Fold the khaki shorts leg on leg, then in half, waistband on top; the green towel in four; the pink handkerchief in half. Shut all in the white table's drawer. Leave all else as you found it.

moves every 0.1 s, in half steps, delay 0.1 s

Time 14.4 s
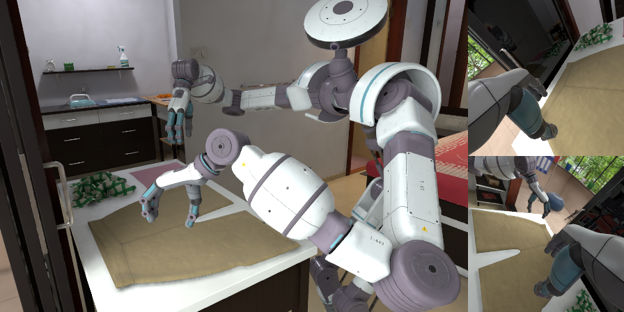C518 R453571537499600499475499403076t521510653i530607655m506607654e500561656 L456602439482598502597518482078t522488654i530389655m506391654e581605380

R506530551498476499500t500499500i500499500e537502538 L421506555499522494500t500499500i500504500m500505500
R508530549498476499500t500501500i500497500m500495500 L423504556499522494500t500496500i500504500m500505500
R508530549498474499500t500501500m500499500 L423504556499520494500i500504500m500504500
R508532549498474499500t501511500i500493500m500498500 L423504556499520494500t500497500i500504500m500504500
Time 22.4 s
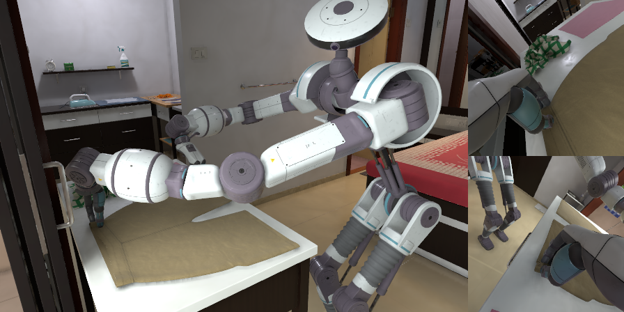C518 R458630575500600499554499416003t522549650i529570652m506574652e520576670 L384632494501600498554498416018t522460652i530424653m506420653e504581452

Rt499490503i501507503 L501504496500500500500t502482493i500513496m500507499
R502508497t500496502i500504502m500500502 L501506496t502482493m500506499
R502508497t501502500i500501501m500500501 L501506496t502481492i499515495m500507498
R501508496t502515496i500493498m500496499 L501508496t502479491i499517494m500508497
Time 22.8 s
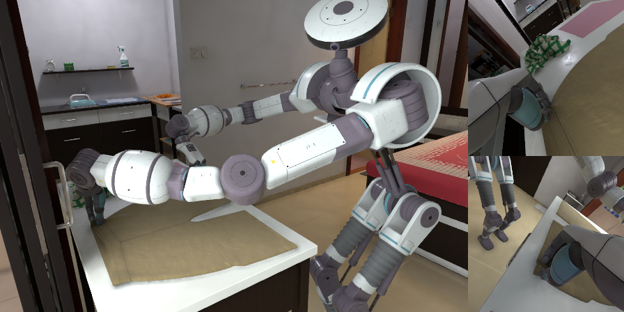C518 R458630574500600499554499416012t521542653i530573654m506576654e520576670 L385632493501600498554498416003t523450649i530428652m506426652e504582451

R502508494t503528490i500485495m500492497 L502508494i499518494
Rt504531487i500482493m500490496 L502510494t502478491
R502506497i499483493 L502510494t502477491i500519493m500508498
R502506497i499483493m500494498 L502510494t502476490
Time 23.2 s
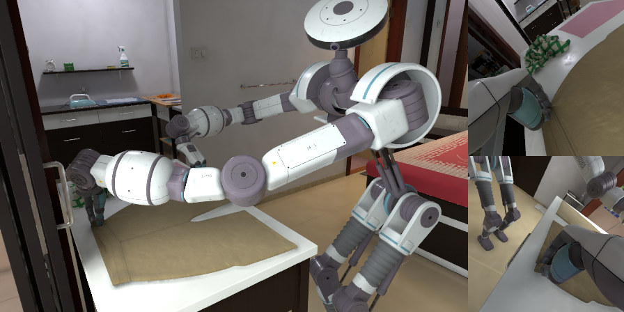C518 R458630573500600499554499416000t522551651i530570653m506569652e520576670 L385632493501600499554499416002t523450650i529429653m506427652e505583450

R502506494t503526488i499482493m500494498 L502510494i499520492m501509497
Lt502475489m501509496
Rt504527488i500481492m501494497
Rm501494497 Li500521492
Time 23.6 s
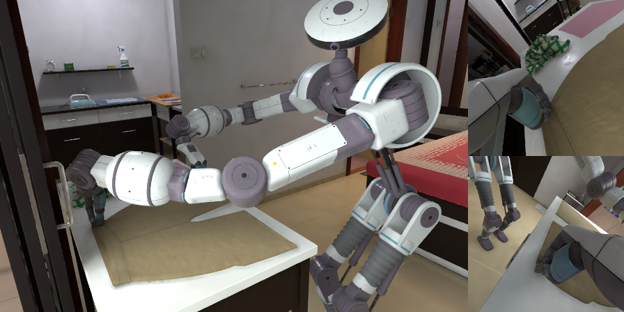C518 R459630573501600500554499416000t522552651i530569653m506568652e520577669 L385632492501600499554499416001t523450650i529428653m506429653e505583449

Ri499481492
L498510496m500509497
Lt503474489
Li501521491
Lt503473488i501522491m501509496
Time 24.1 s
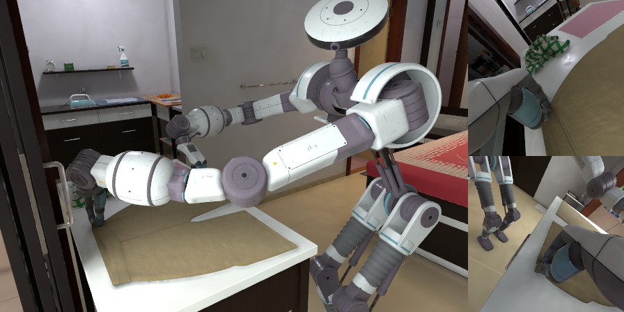C518 R459630573501600499554499416000t522552651i529570653m506567652e520577669 L385632492501600499554499416001t523450651i529429654m505430653e505583449

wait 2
Lt501472488
R498506499
R498502499502500501500 L501508498m501510496
R499498497 L500506500498502499500i496522491
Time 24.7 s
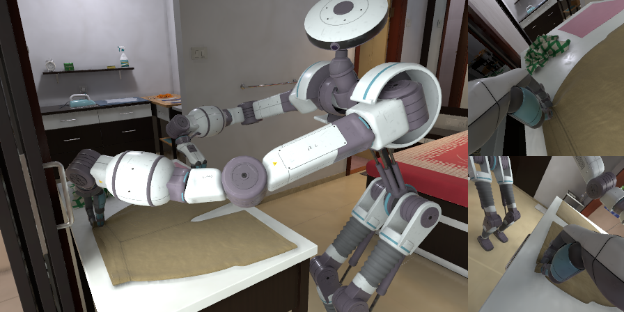C518 R459630573501600500554499416000t522552651i529570653m506567652e520577669 L385632492501600499554499416000t525450651i533429654m506430654e505583449

R499488497m500494497 L500500500497502501500t501472487
R499478497t504527487 L501494498496500502500i496523490m500510495
R501468498 L502488497497500505500t502471487m500510495
R503462495 L502480497497500505500i500524490
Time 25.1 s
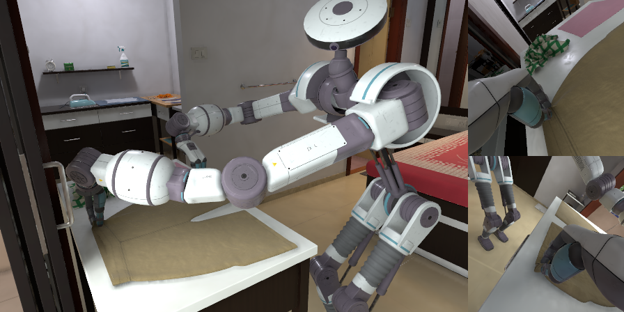C518 R459627572500600500554500416000t522552651i529570654m506567652e519576669 L385631492500600497554497416000t522450651i527429654m506431653e505583449

R505452493 L503474495495500507500t504471487
R505448489 L505470496495500507500
R507444486 L507472493495500507500
R511446481500500500500 L508470491495500507500
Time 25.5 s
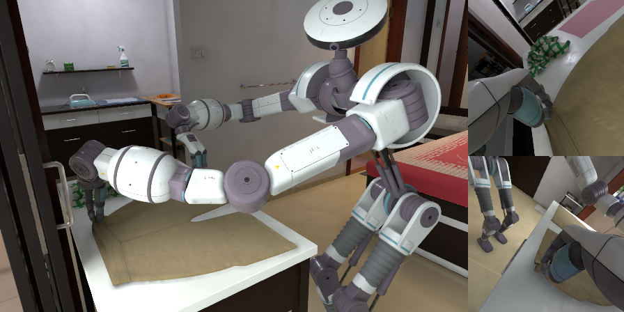C518 R460617571500600500554500416000t522552651i529570654m506567652e518574669 L386626491495600494554497416000t525449652i533430655m506433653e507584445

R513444477e488484496 L509470487495500507500t501471487
R515446474502500501500e486482495 L509470487497502508500
R518446471503500502500 L511472484500500510500
R520450468507500505500 L512472482504500512500m501508496
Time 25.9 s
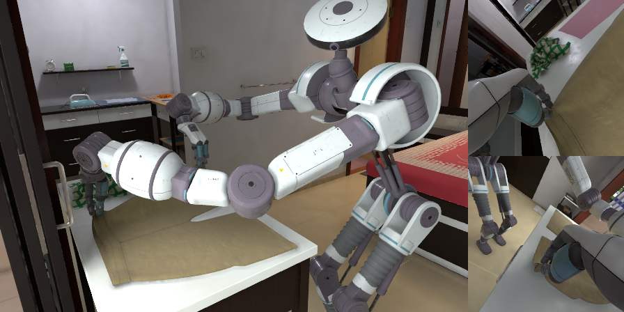C518 R463606566499600501554501416000t522552651i529570654m506567652e516571669 L387620488490599491554498416000t525449652i533429655m506433653e509585440

R522452464508500503500 L515476479505500511500
R523452460508500503500 L513474477507500507500i496524489
R524454458508500503500 L513474477508500506500
R525458457508500506500 L514478476508500506500
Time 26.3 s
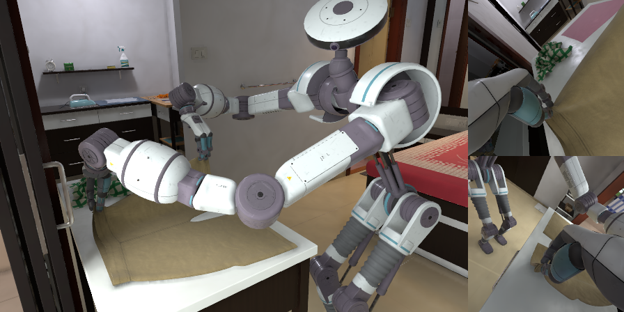C518 R467596559496600506553507416000t522552651i529570654m506567652e511569665 L390614484483598495554505416000t526449652i538431654m507434653e513589433

R526460455508500506500 L515478471508500506500t501472487i490519492
R530460450507500505500 L516478470508500506500i489516493
R532462449508500503500 L518480471509502504500i490517492m500509496
R533468448508500503500 L519482469509502504500t502472487i493520491
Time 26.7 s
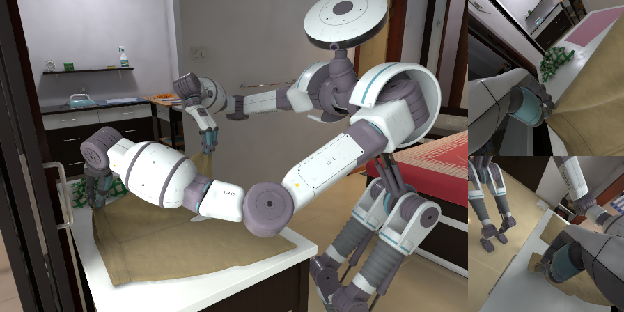C518 R473588550492599511553514416000t522552651i529570654m506567652e504568658 L393610479479598500553512416000t523447651i534432655m506433652e517592427

R533470445508500506500i500480491e457486456 L517484468509500504500i495523490
R531472444508500506500 L518484466508500506500
R535474442508500506500 L520486468508500506500i491519491m501510496
R536478440508500503500 L521488466508500506500
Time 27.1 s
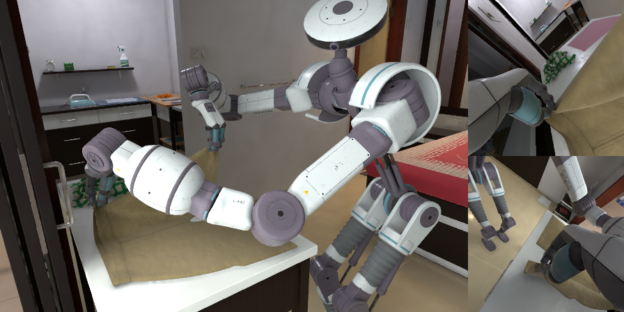C518 R479582539489598518552521417000t522552651i529570654m506567652e496566649 L397606474475597506552519417000t524447651i539436654m506433653e522595421

R536480440507500505500 L519488465509500504500t503472486i491519491
R536484440507500505500 L519492465508500503500i497524489e526510469
R538486438507500505500 L519492465507500505500t505471486
R538490438509500504500 L521494466508500506500
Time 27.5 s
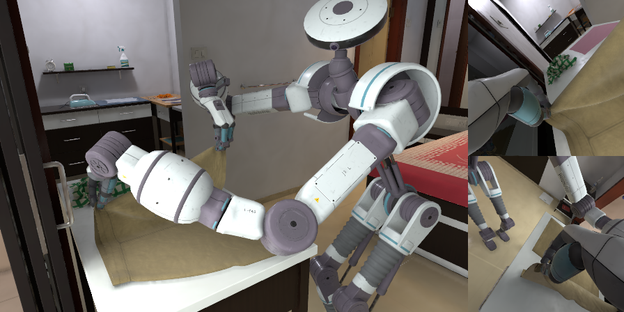C518 R487578527485596523551527419000t522552651i529570654m506567652e487565637 L401604467472595511552525418000t521447652i531432655m506432654e527598416

R536492440508500506500 L521496466509500504500m500512494
R534496443507500505500 L518498466509500504500i494520490
R528498452505500503500 L515498471507500505500
R524500461503500502500e480488452 L513500477505500503500t505471486i496521490
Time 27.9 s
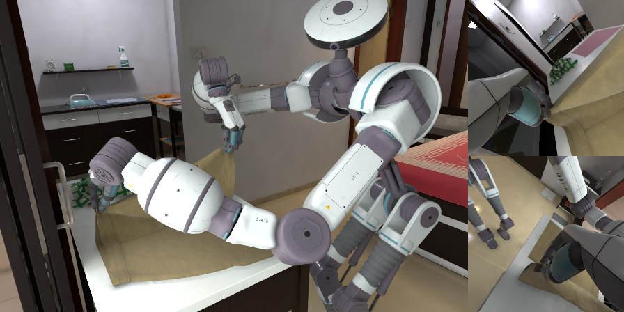C518 R494577516482594528550533420000t522552651i529570654m506567652e479562622 L405603460469593517551532420000t519447651i529433655m504432654e533601411

R519502469503500502500 L510500482503500502500i503524490
R516502477 L508500488
R510502485502500501500 L506500492502500501500i502524489
R506500492 Lt507470486
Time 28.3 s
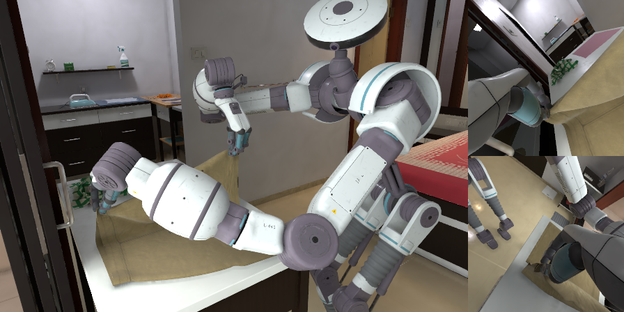C518 R498577510481593530550536421000t522552651i529570654m506567652e476561613 L407603457467593519551534421000t519448651i530434655m504432655e536603408

L499502497
hold
L500500500i501523489
hold
